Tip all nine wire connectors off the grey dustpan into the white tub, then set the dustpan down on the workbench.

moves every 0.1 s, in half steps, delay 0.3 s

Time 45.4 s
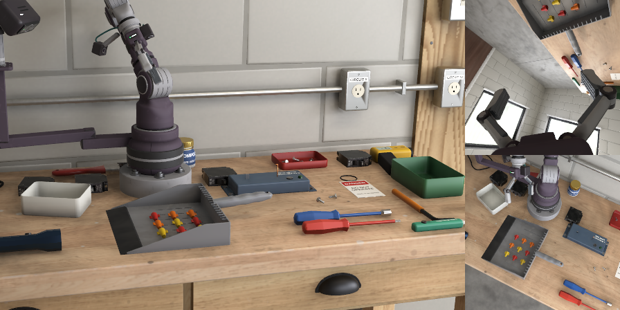C516 R459574642545579457511542590092e433549708

hold
R512508500501500503500
R529520500502498508500
R550536496505498515500
R570548495508496522500
R585562493509496527500
R595572492510496533500
R600580493511496535500
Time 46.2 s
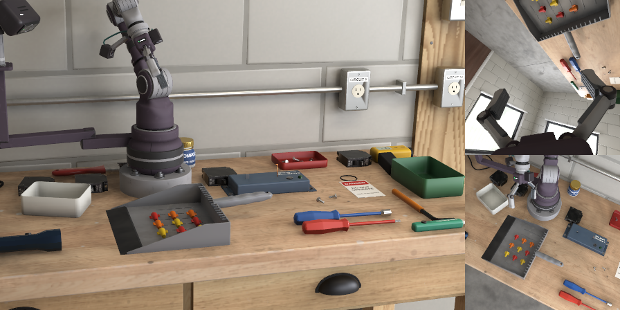C516 R464578641541581459508542591092e434548707

R600584493513496539491
R595586492512494541500
R591588492513494542483
R581586493513494542500
R570584491513494542482
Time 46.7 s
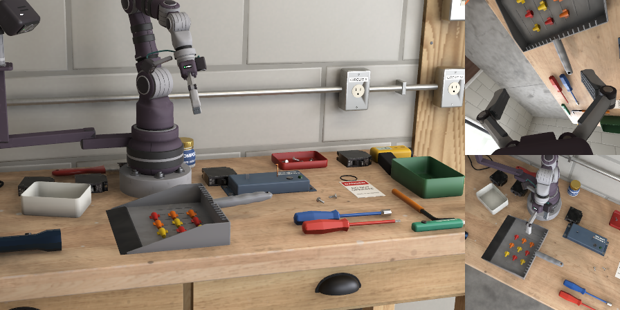C516 R483593639520592466497535594092e444540695

R558580492512494544500
R548578493512494544489
R536576492512494544500
R524572492512494544500
R513568491512494544500
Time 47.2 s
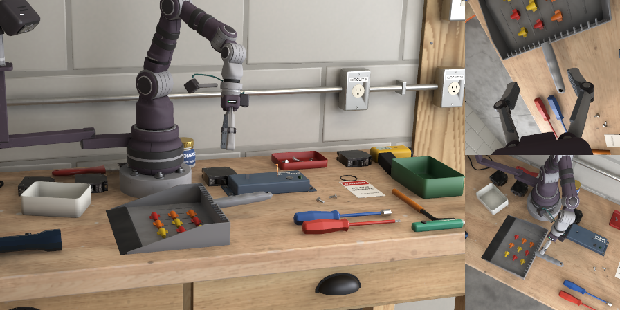C516 R498610637492597476484523596065e468541677

R503562492512494541500
R494554491511494538500
R488544492510496533500
R489530495506496523500
hold
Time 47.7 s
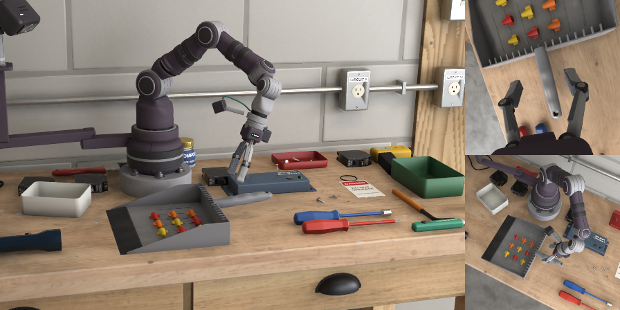C516 R502624636463591484475507597058e488556670

hold
R500502500
hold
hold
R492522495500502500490
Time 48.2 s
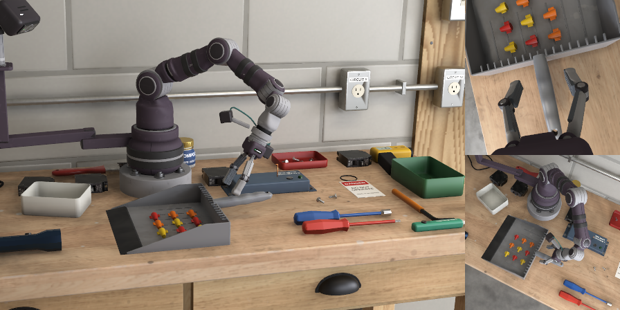C516 R500629635452587486473500596058e494565670

R480542490
R473558487
R472558489
R477548492
R483536494500500500460
R489524495500500500460
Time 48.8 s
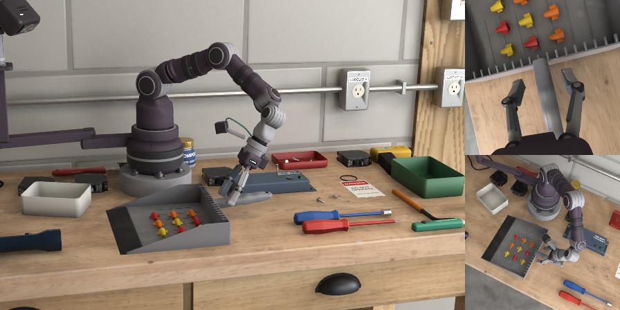C516 R497635634452586487473500596049e494567667

R492514497500500500460
R496508500500500500462
hold
hold
hold
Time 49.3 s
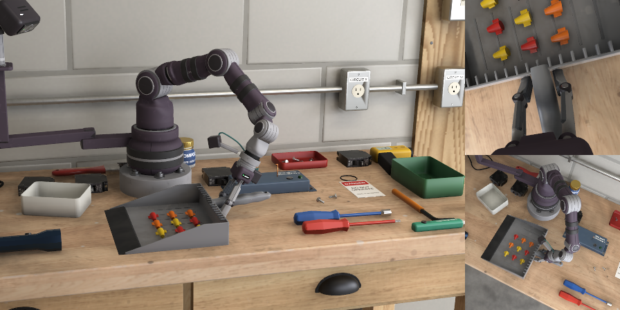C516 R494642632451586487474500596025e494569664

hold
R500488500499500502500
R498474499498500506500
R498454499497500512500
R498442499495500518500
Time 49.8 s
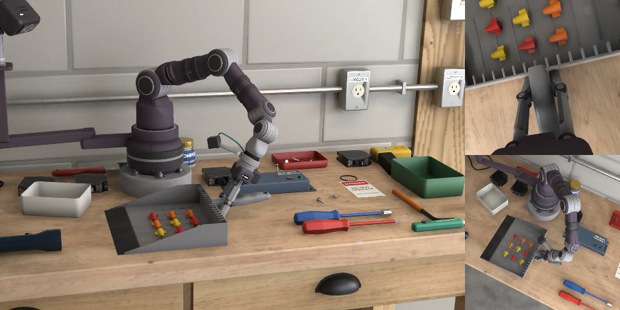C516 R494642632451586487474500596020e494570664

R500432500
R502434501
R500452500500500504500
R499474502
hold
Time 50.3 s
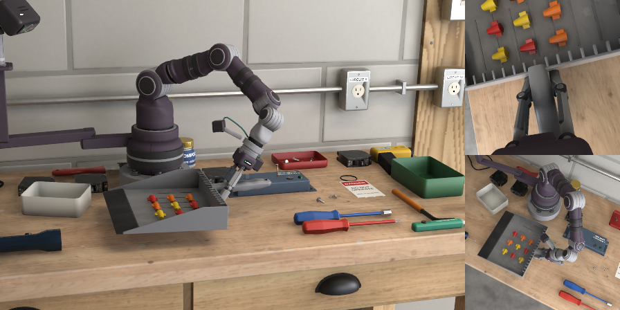C516 R494632632445582485474500596020e495567668

hold
hold
R484490499492504502500
R468482498484508499500
R456476498478510498500
R453474498476510496500
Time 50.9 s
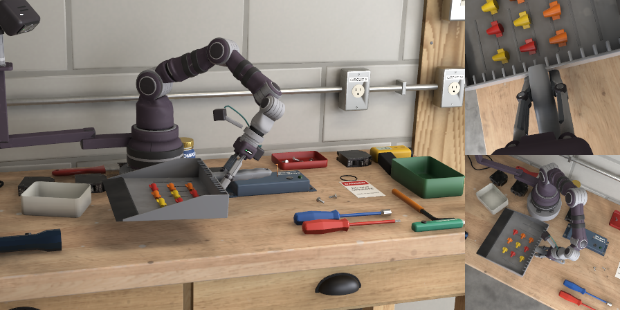C516 R494627632445582485474499596020e494565670

R456474498473510497500
R458476499473510497500
R459476497472510496500
R459476497472510496500
R458476499472512499500
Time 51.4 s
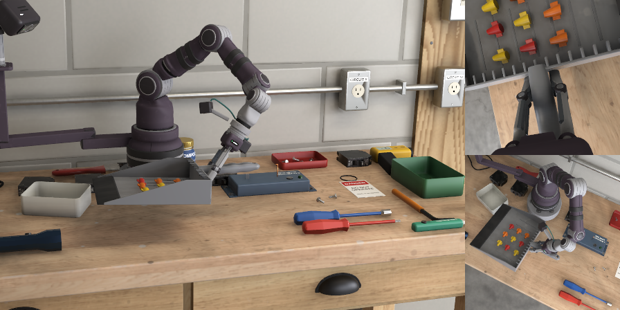C516 R486623632446581477479514597020e489557671

R456476498472512499500
R455474500476512501500
R456476498478510500500
R467482500486508500500
R481490500
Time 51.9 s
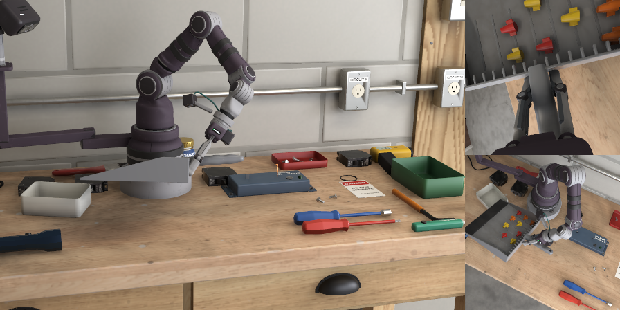C516 R478619631446577465487533593020e484550674

hold
hold
R500498500501500503500
hold
hold
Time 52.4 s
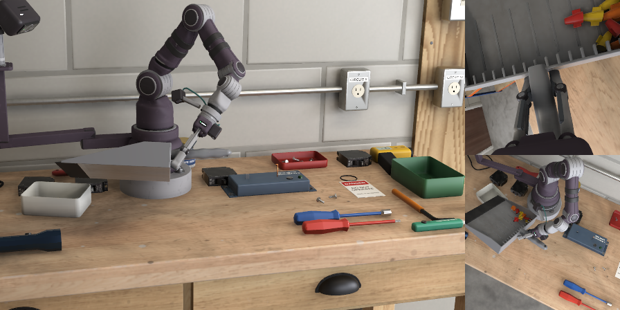C516 R472615631445574461492543590020e480547675

hold
R493486500501500491500
R483472501501500479500
R473456502502500468500
R467444500502500463500
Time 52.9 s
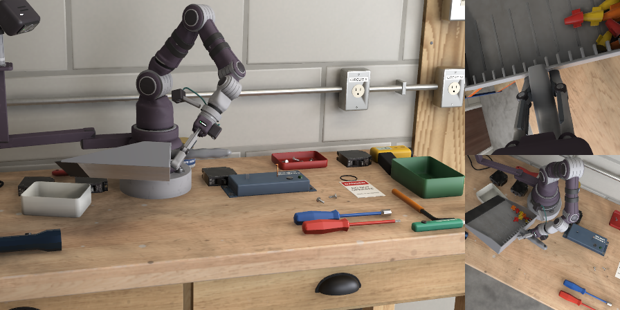C516 R472615631445574461492542590020e481547675

R467444500501500465500
R467448500502502471500
R472460499501500477500
R475468498500500481500
R478474498501500484500
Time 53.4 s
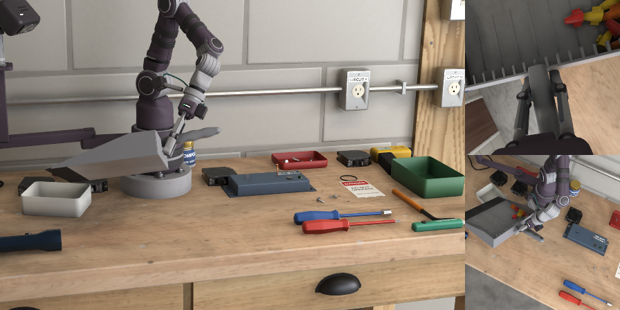C516 R467607631462584462501542591020e465540680

R479476499501500487500
R479476499501500487500
R479476499501500487500
R478476498500500486500
R477476499500500486500
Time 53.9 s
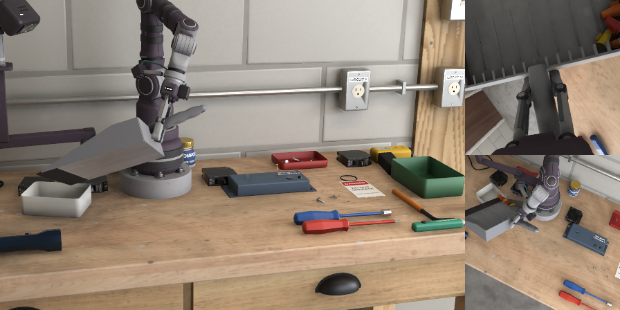C516 R462600631476590463508540591020e453538685

R477478499500502486500e467506514
R477478499501502487500
R475478498501500487500
R471474498501500484500
R463470495501500479500
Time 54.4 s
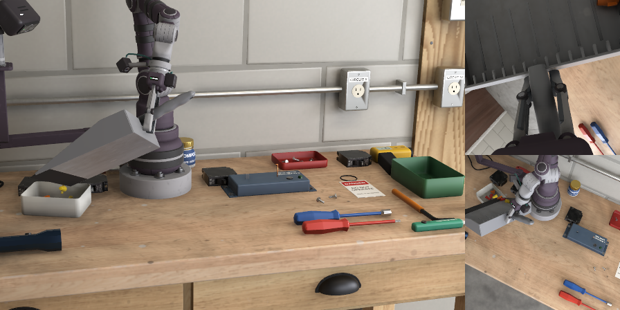C516 R457596631486592463512539591020e447539689

R453464496501500472500
R439460494502500468500
R432458494502500463500
R432462494502500468500
R441468495501500472500
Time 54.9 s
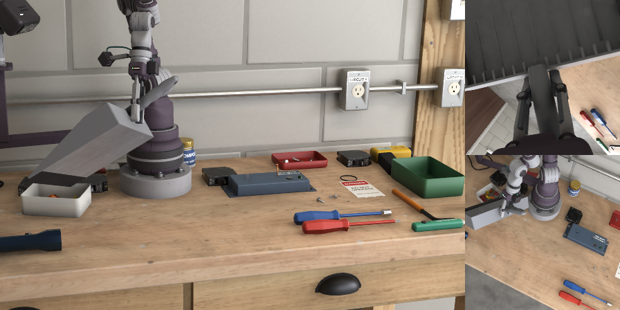C516 R451590630500593465518535592020e442540692

R461480498
R479490499500502493500
hold
hold
R500500500500500500500
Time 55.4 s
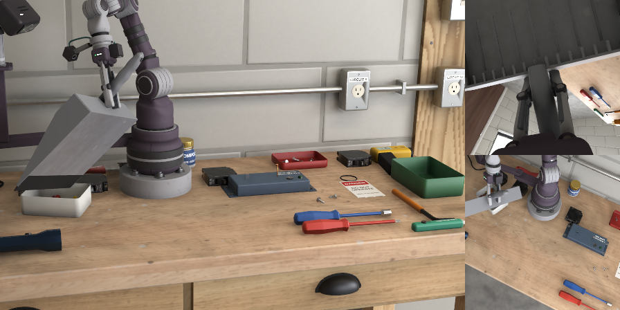C516 R439583630521592466525529593020e437542692

hold
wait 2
R513492501502496508500
R528490501505490515500
R546504503507486526500
R558526502508482531500
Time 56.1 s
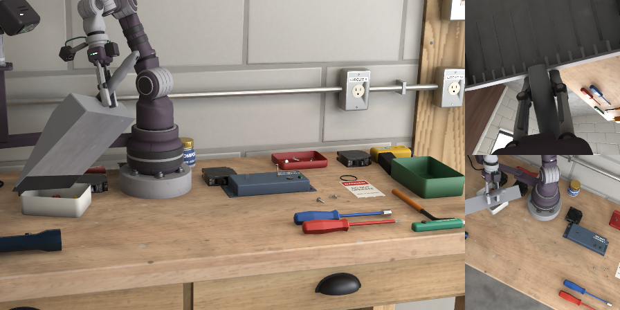C516 R438583629522591466526528592020e437542692

R569546504509482537500
R575558506513480539500
R579568506513480542500
R584574506513480542500
R587578506512480544500
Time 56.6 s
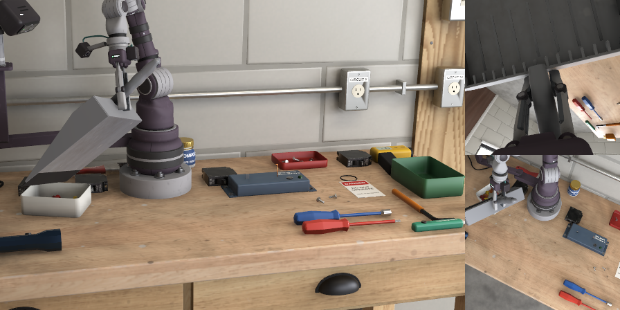C516 R445585630511595471514528595020e443540690

R591582506511482543500
R594586506511482543500
R598590506511484543500
R601590506511484543500
R603592507512484541500
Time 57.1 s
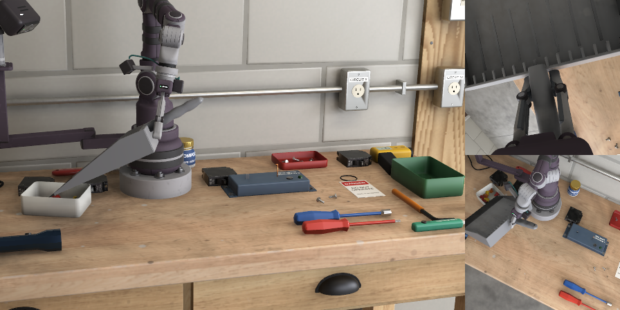C516 R464601631483597481492518598020e457539682

R601594506509486537500
R591596506508488531500
R568598506505492525500
R546594503504494517500
R525582502
